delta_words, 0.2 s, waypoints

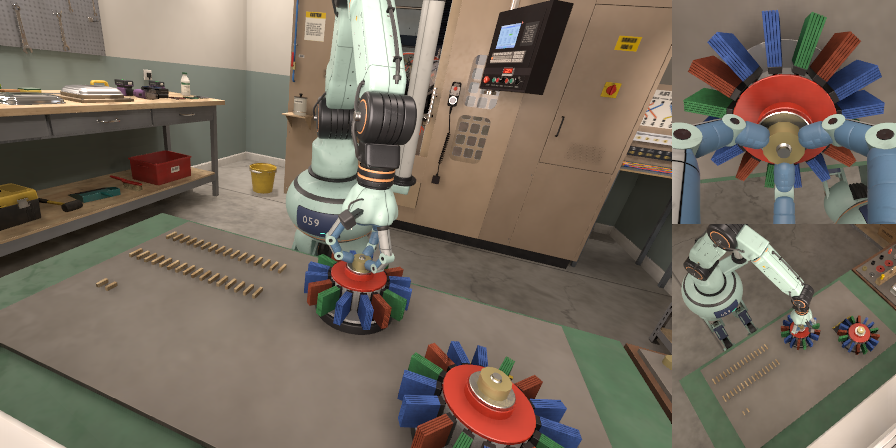R 80 301 524, 0 100 0, -52 0 85, 27, tips 0 -22 131, 19 11 131, -18 11 132. Base. Camera 1208, 5 40 92, 99 -11 0

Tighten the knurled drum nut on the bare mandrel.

R right 0 cw 2 close 15t500508495i487494492m512493492 B500500500
